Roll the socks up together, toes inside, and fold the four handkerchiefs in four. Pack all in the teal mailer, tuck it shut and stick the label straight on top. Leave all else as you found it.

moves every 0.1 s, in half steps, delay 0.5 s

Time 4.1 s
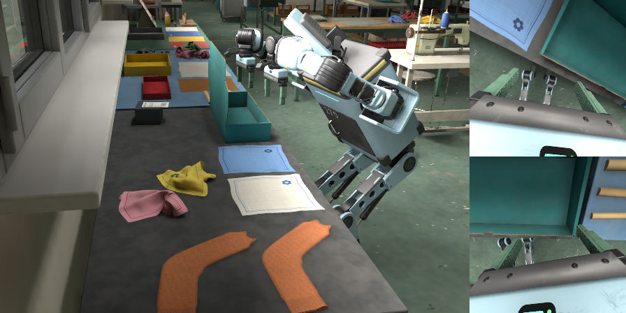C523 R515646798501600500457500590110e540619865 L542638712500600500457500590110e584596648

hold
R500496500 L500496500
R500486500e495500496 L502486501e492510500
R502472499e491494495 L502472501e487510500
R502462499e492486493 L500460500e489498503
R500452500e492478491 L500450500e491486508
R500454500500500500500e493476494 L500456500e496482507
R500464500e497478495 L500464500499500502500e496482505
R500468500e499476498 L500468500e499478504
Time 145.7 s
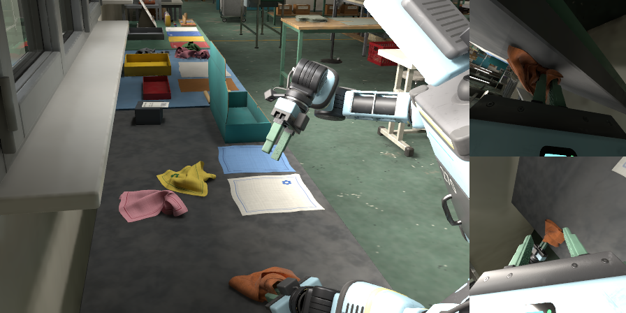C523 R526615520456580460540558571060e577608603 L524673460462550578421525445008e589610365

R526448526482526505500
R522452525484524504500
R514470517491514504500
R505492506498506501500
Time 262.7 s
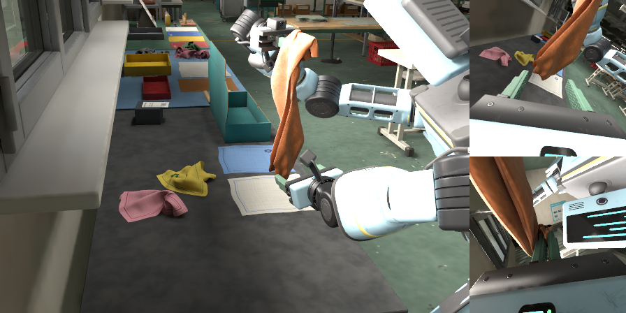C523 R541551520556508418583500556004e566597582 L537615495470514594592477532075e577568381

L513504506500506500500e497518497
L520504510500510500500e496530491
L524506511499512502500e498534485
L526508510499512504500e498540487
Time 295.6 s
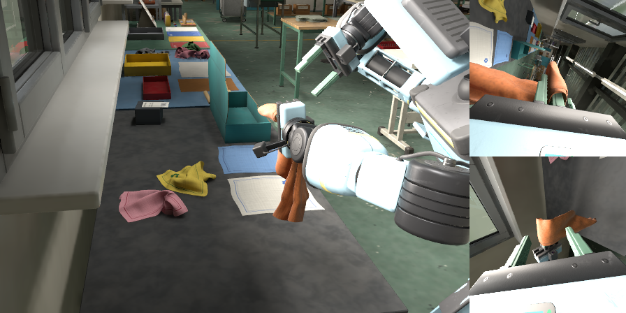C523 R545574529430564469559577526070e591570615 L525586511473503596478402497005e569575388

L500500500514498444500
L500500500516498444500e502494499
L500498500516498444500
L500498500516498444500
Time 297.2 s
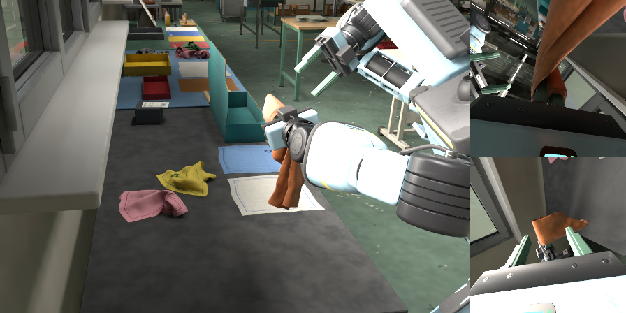C523 R545574529430564469559577526070e591571615 L525586512473503596413542475005e570572389

L500498500514498444500
L500500500514498446500
L500500500510498467500
L500500500503500488500
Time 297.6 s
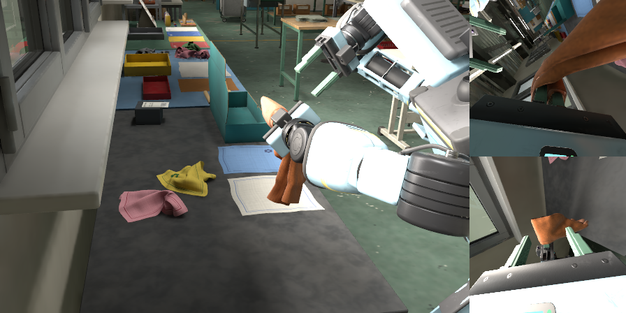C523 R545574529430564469559577526070e591571615 L525586511473503596439577481005e570572389

hold
hold
hold
hold
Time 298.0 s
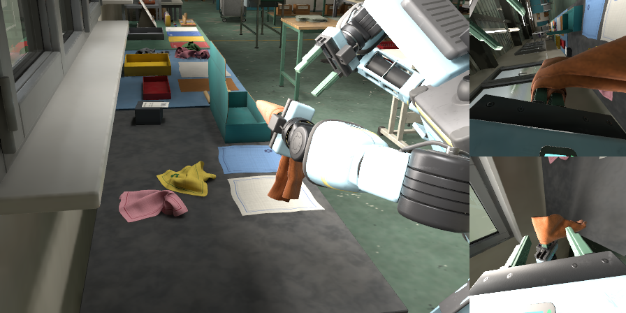C523 R545574529430564469559577526070e591571615 L525587512473503596471595489005e570572389

hold
hold
hold
hold
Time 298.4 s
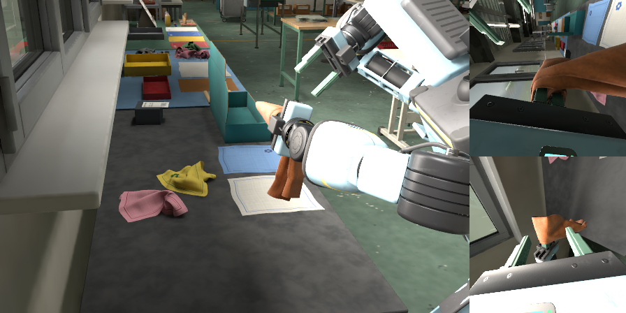C523 R545574529430564469559577526070e591571615 L525587511474503596476597490005e570572389

hold
hold
hold
hold
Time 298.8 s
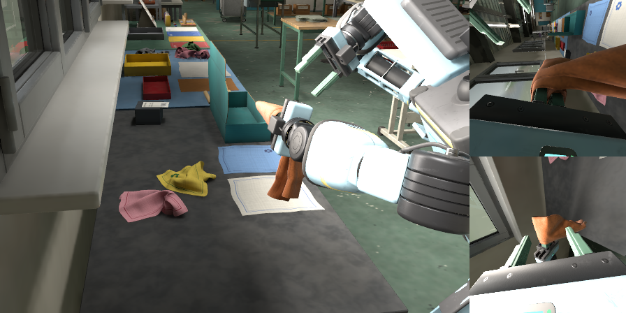C523 R545574529430564469559577526070e591571615 L525587512474503596476597490005e570572389

hold
hold
hold
hold
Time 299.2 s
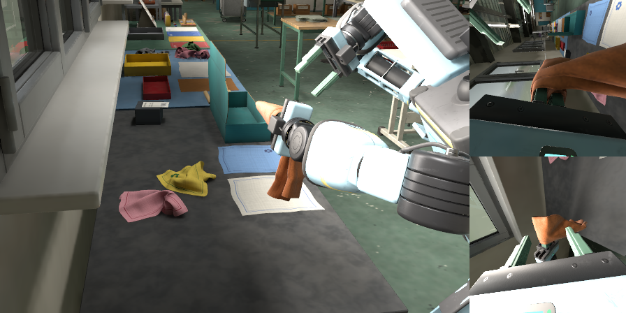C523 R545574529430564469559577526070e591571615 L525587512474503596476596490005e570572389

Le502494499
L498500499501498498500
L496500499501498496500
L494500498500496494500e502494499
L494500498500496492500
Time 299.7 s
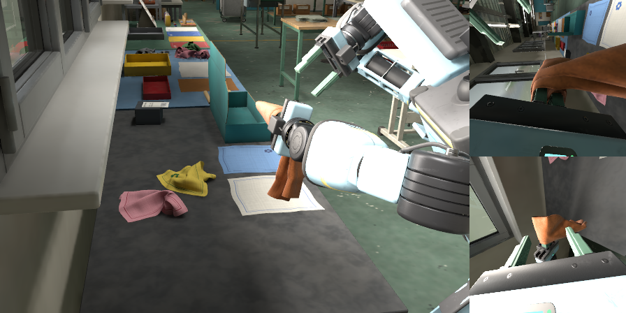C523 R545574529430564469559577526070e591571615 L525587512474503596476596490005e570572389

L494502498501496490500
L490504497501494488500
L490502497502494486500
L490502497503492482500
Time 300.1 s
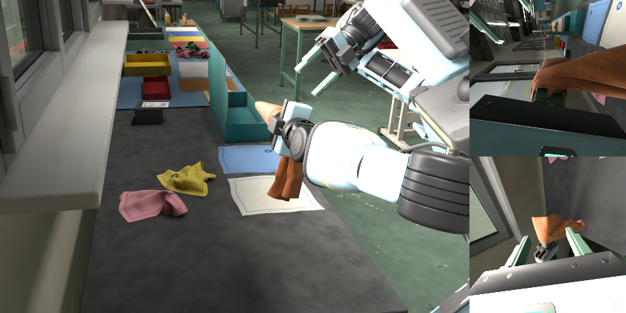C523 R545574529430564469559577526070e591571615 L525587511473503596477597490005e570572389

L488504497502492478500e503486505
L490506497503492476500e501494502
L491508495504492472500e502496501
L493508496505490468500e502494501
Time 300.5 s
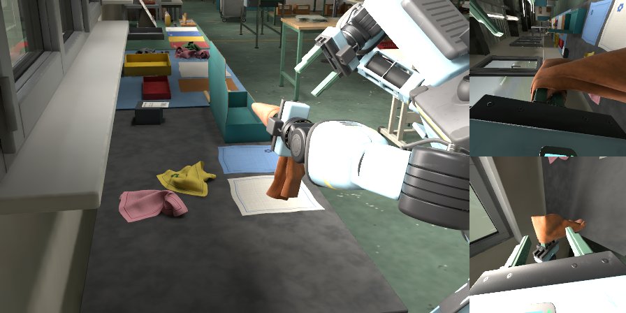C523 R545574529430564469559577526070e591571615 L523587511469505595486599490005e570570390

L493508496509490463500e502494501
L494510498510492459500e499498504
L494510498510492457500e499506498
L497508497511492455500
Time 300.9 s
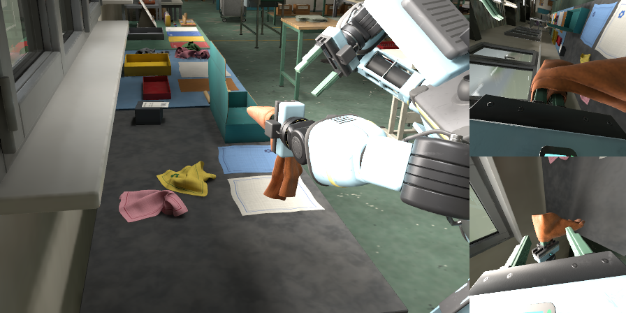C523 R545574529430564469559577526070e591571615 L521588510465508593504600492005e571567390

L499508498512492453500
L500506500514494452500
L504508501515494450500
L502508499516494451500
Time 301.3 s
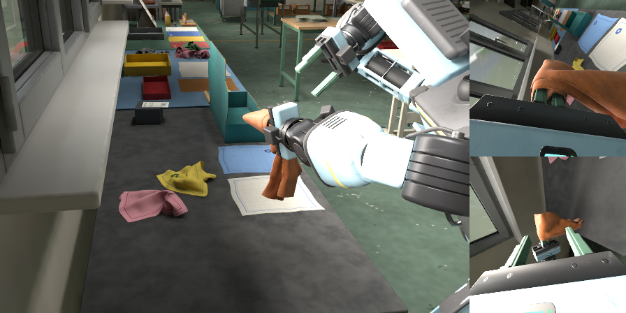C523 R545574529430564469559577526070e591571615 L519590510462513592532595500005e571567390

L504506501516494453500
L504506501515496454500
L506504502514496458500
L506504500514496460500
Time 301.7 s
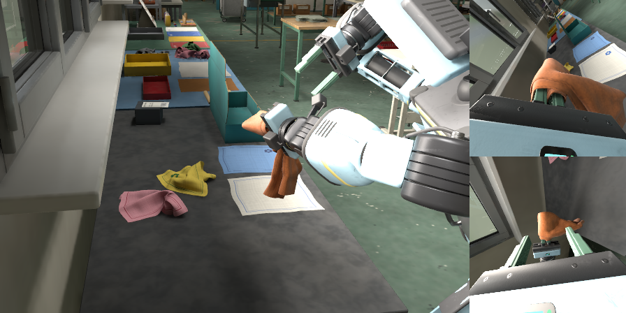C523 R545574529430564469559577526070e591571615 L519592509463518591563577511005e571567390

L506502502513496462500
L506502502512496466500
L506502502511498470500
L506500502512498474500
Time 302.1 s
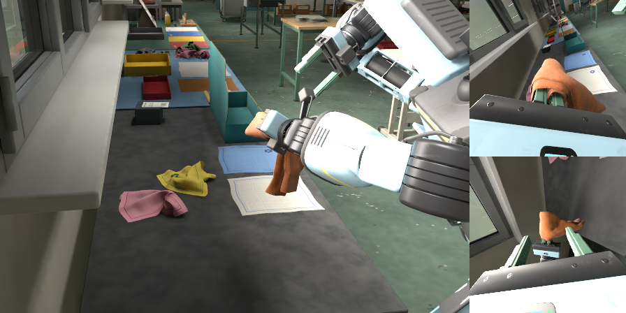C523 R545574529430564469559577526070e591571615 L520593509466519592583552520005e570569390

L506498502511496478500
L506498502508496479500
L505498504507498483500
L503498503506498485500
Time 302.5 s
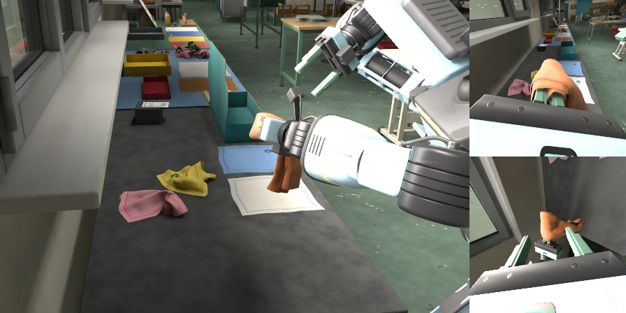C523 R545574529430564469559577526070e591571615 L521594510468520593593525527005e570570390

L504498501504498487500
L504496501503500490500
L503498503504500495500
L500498500504498495500
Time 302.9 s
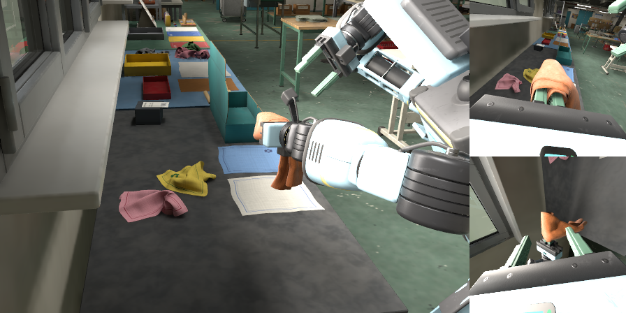C523 R545574529430564469559577526070e591571615 L522593510469518593595505530005e570572389

L500498500
L502498501501500498500
hold
hold
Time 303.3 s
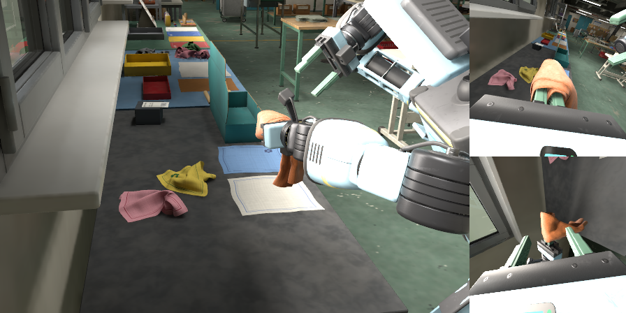C523 R545574529430564469559577526070e591571615 L523593511470518594595495531005e570572389

hold
hold
hold
hold
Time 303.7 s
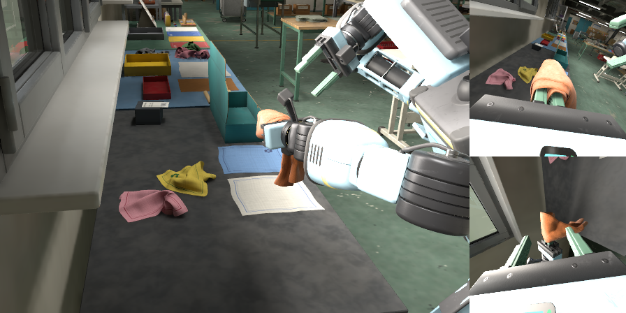C523 R545574529430564469559577526070e591571615 L523593511470517594595492532005e570572389

hold
hold
hold
hold
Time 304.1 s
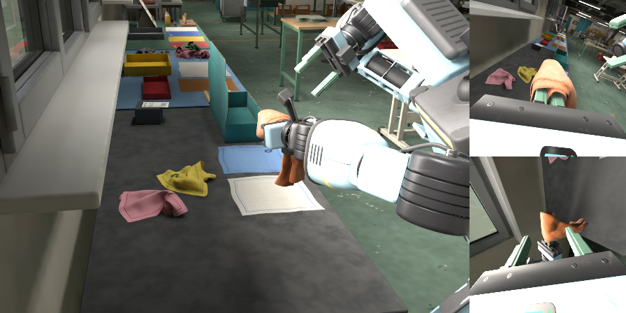C523 R545574529430564469559577526070e591571615 L524593511470517594595492531005e570572389

hold
hold
L498502499504498485500
L498506499509494469500
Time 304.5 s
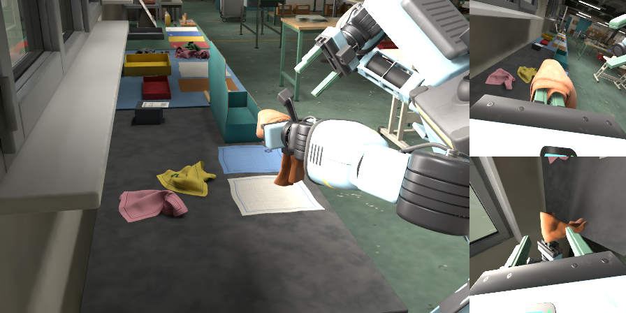C523 R545574529430564469559577526070e591571615 L524593511470517594595492531005e570572389

L500506500511492464500
L500506500511494464500
L500506500511494464500
L500506500511492464500
